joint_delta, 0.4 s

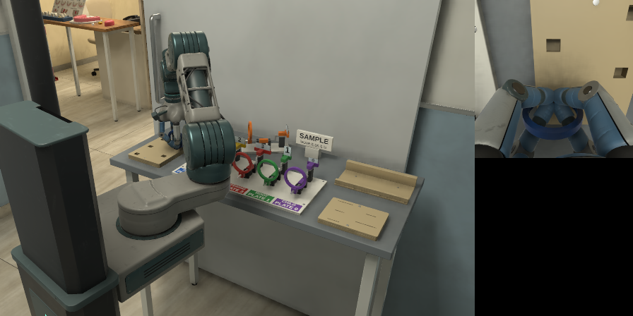R joints 18 -77 38 85 0 58 4, 447 337 37, 0 0 -100, 57 82 0, 4, tips 0 -11 155, 10 0 156, 0 11 155, -11 0 155. Torso joints 573. Base. Camera -461 -725 682, 68 58 -45, 65 -76 1

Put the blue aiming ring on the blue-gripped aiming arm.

R505494456510501534500496t500519487i469500475m500470477r530500477 B500500500
